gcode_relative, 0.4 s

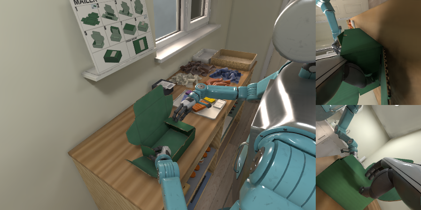R 475 -120 88, 20 66 -72, 1 73 68, 35, tips 15 23 124, 21 73 126, 4 72 125. L 485 97 31, 83 -1 -55, 1 100 -1, 0, tips 16 -39 124, 22 -52 125, 4 -51 125. Base. Camera 130 499 686, 49 -65 -58, -82 -57 -6

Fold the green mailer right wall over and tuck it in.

T1 G91 G1 X0.1 Y5.2 Z-1.5 A-0.2 B-1.0 C-0.7 S36.6
T1 M100 (index) -0.3 -1.2 -0.1
